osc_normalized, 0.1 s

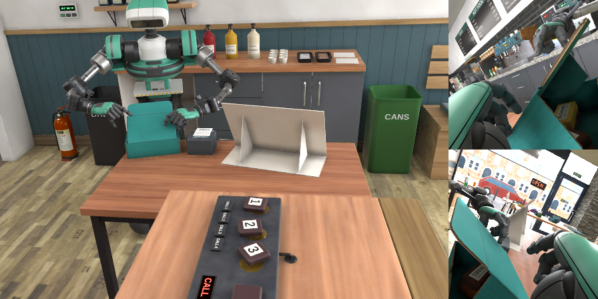R 571 -139 161, -4 60 -80, 38 75 55, 71, tips 14 -12 123, 15 105 123, 6 44 74, -9 40 66, -21 39 60. L 577 83 104, 9 -65 -76, -42 66 -62, 35, tips 19 -15 117, 15 -86 119, 6 -43 73, -10 -40 66, -22 -39 59. Base. Camera 2357 168 814, -90 8 -43, 11 99 -5

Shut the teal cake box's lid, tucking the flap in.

[-0.053, -0.032, 0.045, -0.066, 0.008, -0.085, -0.50, 0.000, 0.000, 0.000, 0.000, 0.000, 0.000, 0.000, 0.000, 0.000, 0.000, 0.000, 0.000, 0.000, 0.000, 0.000, 0.000, 0.000, 0.000, 0.000, 0.000, 0.000, 0.11, -0.006, 0.004, -0.002, 0.000, 0.000, 0.000, 0.000, 0.000, 0.000, 0.000, 0.000, 0.000, 0.000, 0.000, 0.000, 0.000, 0.000, 0.000]
